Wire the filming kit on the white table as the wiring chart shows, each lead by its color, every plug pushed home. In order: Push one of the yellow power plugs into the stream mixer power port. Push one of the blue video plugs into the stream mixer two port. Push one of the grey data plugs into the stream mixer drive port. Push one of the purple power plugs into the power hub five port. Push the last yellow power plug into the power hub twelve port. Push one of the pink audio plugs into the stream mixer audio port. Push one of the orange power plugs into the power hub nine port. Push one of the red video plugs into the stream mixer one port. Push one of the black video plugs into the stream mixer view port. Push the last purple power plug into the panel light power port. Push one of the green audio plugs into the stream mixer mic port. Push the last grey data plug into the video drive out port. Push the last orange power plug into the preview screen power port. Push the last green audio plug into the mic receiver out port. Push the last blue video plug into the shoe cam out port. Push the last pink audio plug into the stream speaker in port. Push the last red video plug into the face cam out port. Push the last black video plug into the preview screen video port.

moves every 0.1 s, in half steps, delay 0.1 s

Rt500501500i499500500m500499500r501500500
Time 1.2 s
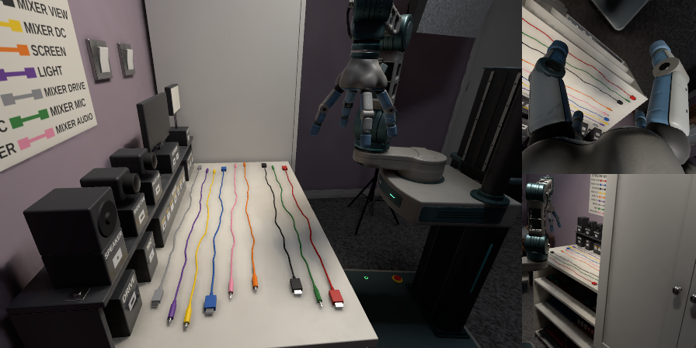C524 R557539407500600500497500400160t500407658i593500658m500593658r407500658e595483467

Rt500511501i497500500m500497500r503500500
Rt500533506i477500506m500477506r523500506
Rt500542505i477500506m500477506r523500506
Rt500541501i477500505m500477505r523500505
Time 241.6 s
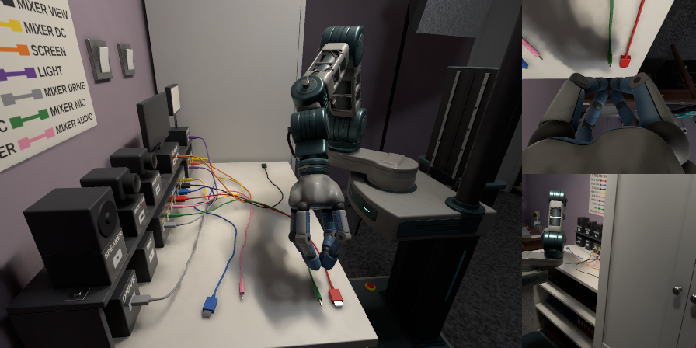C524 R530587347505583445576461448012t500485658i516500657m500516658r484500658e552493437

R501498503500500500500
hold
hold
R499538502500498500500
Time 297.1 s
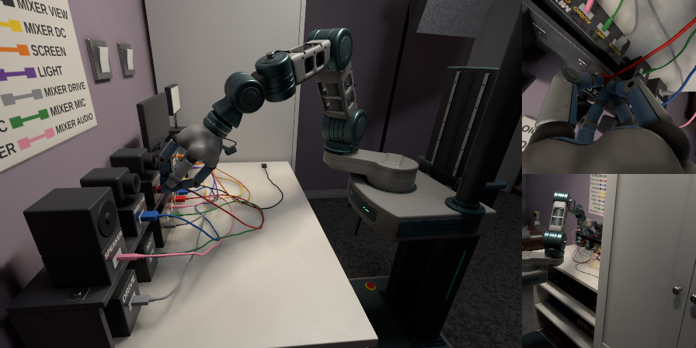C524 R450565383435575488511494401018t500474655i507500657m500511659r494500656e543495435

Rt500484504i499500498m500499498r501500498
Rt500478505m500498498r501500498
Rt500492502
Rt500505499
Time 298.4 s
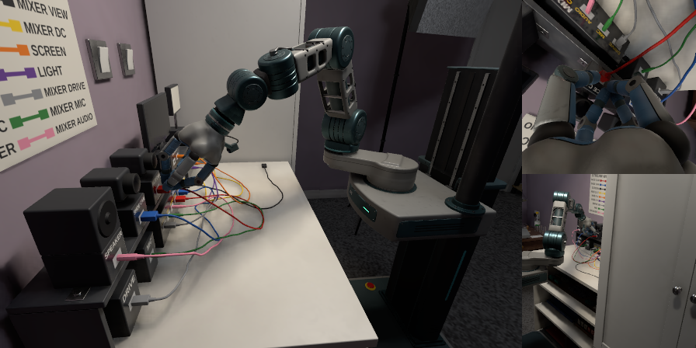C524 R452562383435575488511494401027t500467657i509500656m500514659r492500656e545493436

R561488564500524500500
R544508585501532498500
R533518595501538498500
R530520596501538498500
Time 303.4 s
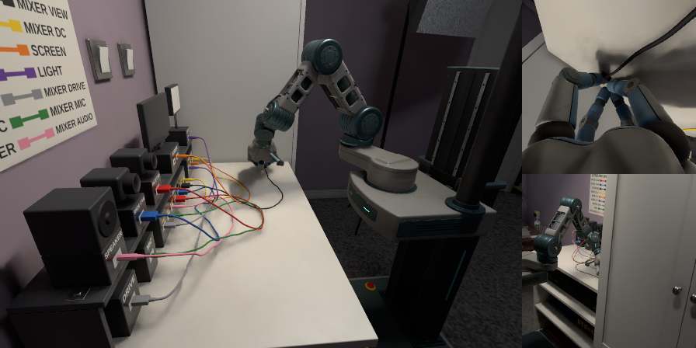C524 R500601510494574567400494497020t500473657i507500658m500512660r493500658e545499466

Rt500534478m500447446
Ri453500451
hold
R500494500
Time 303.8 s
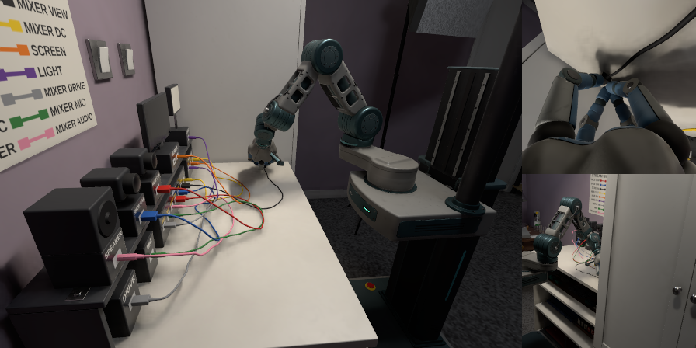C524 R500601510494574567400494497017t500474657i506500657m500511660r494500658e545499466

R500486500
R500468500t500532479i455500455m500449450r546500454
R500456500t500528484i460500464m500454460r541500463
R500470500t500523488i466500473m500460469r535500472
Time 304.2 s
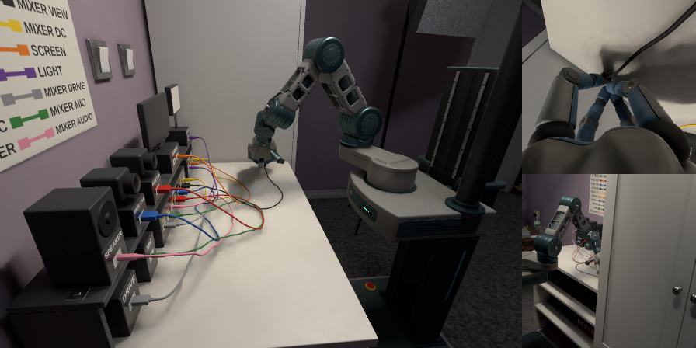C524 R500597510494574566400494497017t500474656i506500657m500511660r494500658e547497466

R499490502t500517492i473500481m500467477r528500480
Rt500516493i474500482m500469479r526500482
Rr527500481
hold
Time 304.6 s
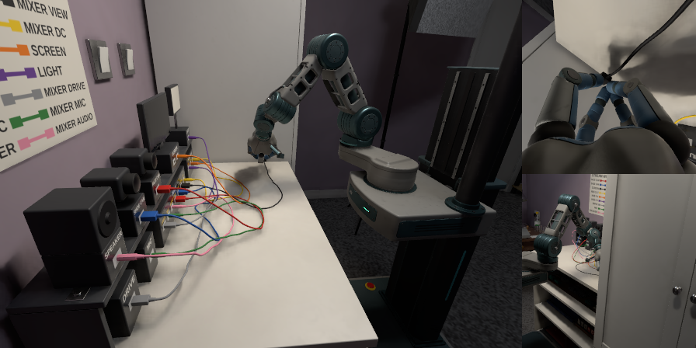C524 R500593510494575566400494497018t500474657i507500658m500511660r493500658e549495467

R500512500
R500534500m500468478e484522497
R500542500
R501530498
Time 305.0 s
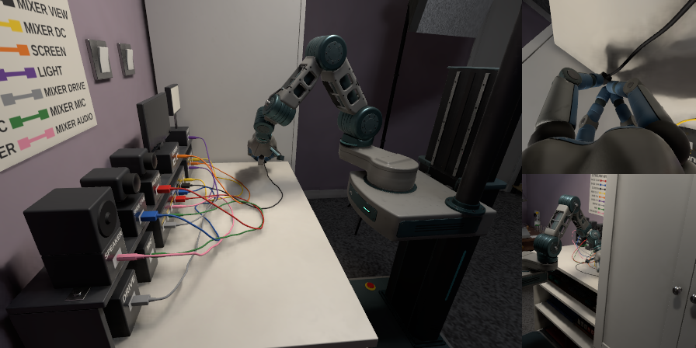C524 R500597510494574567400494498018t500474657i507500658m500511660r493500658e548497466

R499514497t500520490i469500476m500463473r531500476
Rt500516492i473500481m500468478r527500481
Rt500518492i471500480m500466476r529500479
Rt500522489i467500474m500461470r534500473
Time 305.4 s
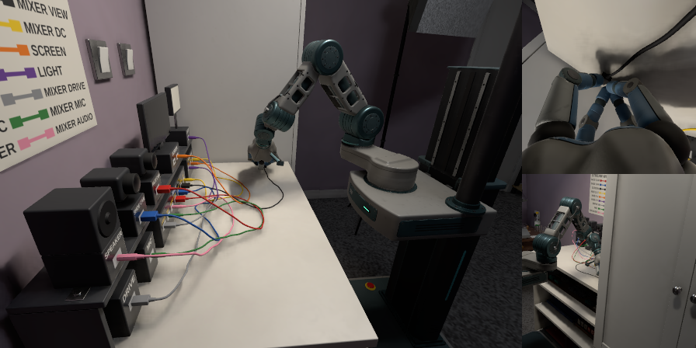C524 R500600510494574567400494498018t500474657i506500657m500511660r493500658e546499466

Rt500525487i463500469m500457465r538500468
Rt500507496i479500484m500474482r522500484
Rt500491500i499500497m500498497r501500497
Rt500487500m500498498
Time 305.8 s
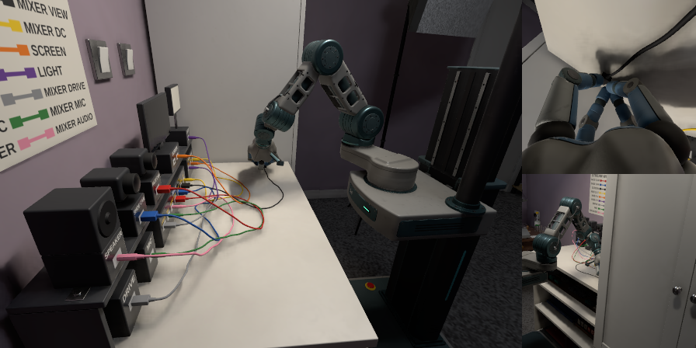C524 R500601510494574567400494497018t500474656i506500657m500512660r493500658e546499466

Rt500484501m500497498
Rt500497501
Rt500504501
Rt500507501i497500499
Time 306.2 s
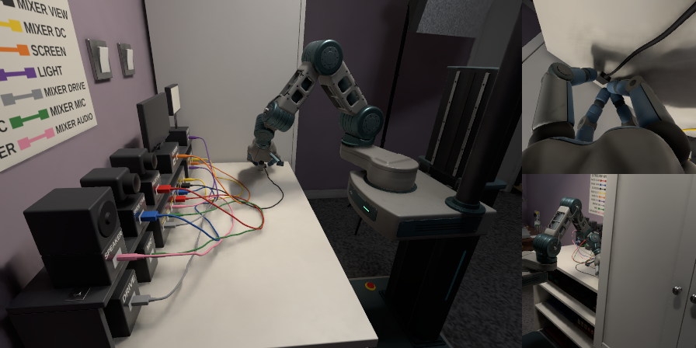C524 R500601510494574567400494497033t500462657i508500656m500514660r492500656e546499466

Rt500504500
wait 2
Rt500505500i497500501m500492498r503500501
hold
Rt500505500
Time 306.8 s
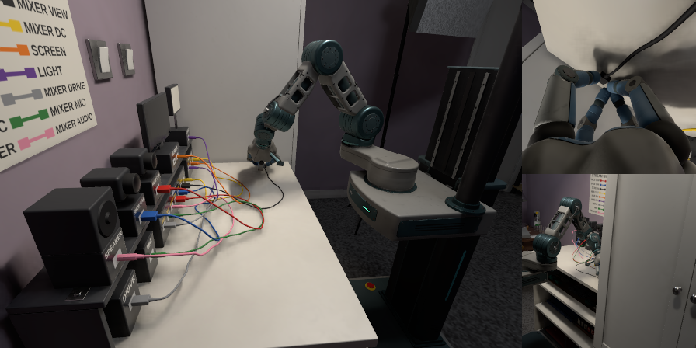C524 R500601510494574567400494497026t500468657i508500657m500514660r491500657e546499466

Rt500505500
Rt500505500
Rt500501500m500491496
Rt500514493i477500485m500471482r523500485
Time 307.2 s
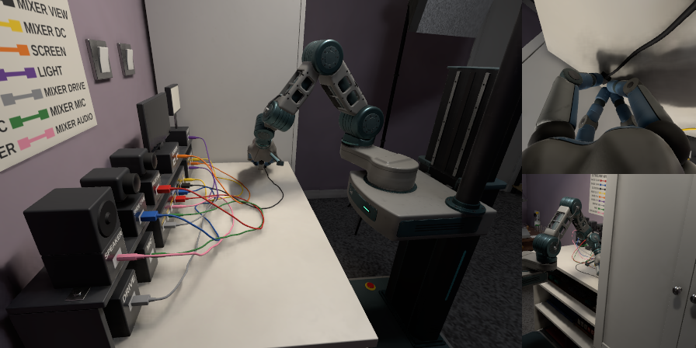C524 R500601510494574567400494497021t500474658i508500658m500513661r491500659e546499466

Rt500526484i460500467m500454463r540500466
Rt500535476i452500450m500445445r549500449
Rt500533479i454500454m500448449r546500454
Rt500528484i459500464m500454460r541500464
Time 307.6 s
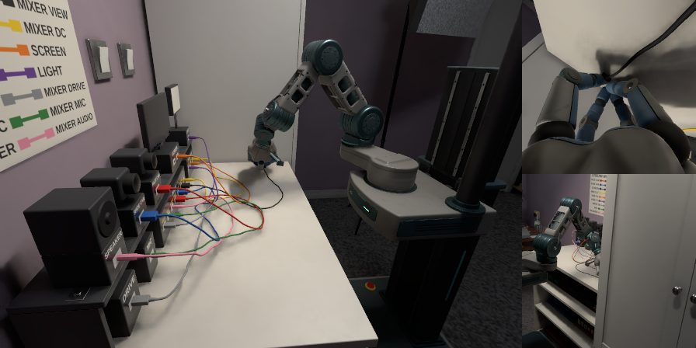C524 R500601510494574566400494497017t500474657i506500657m500511660r494500657e546499466

R500498500t500523488i466500473m500460469r535500473
R500492500t500517491i473500480m500467477r528500480
R500484500t500516492i474500481m500468478r527500481
R500468500
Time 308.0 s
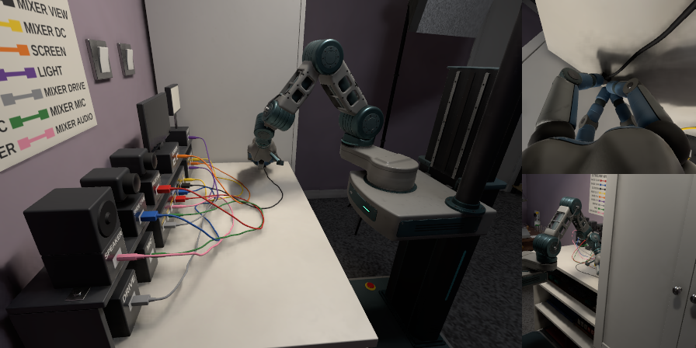C524 R500600510494574566400494497018t500474657i506500657m500511660r493500658e546499466

R502458501
R502470501
R500490500
hold
